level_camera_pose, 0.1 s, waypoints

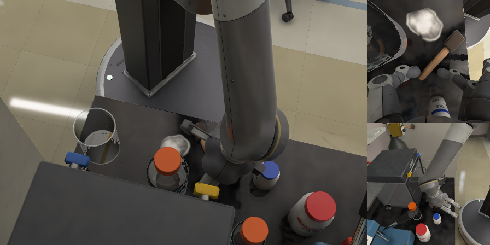R 94 915 315, -11 98 14, 52 -6 85, 38, tips 0 -31 158, 30 124 157, 0 30 160, -30 124 157. Camera 920, 3 91 41, 100 -3 0
R523729329489598514552494585038t500500500i500500500m500500500r500500500

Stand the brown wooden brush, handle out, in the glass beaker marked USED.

R524729329490599513553494584034t500502500i500500501m500498500r500500501
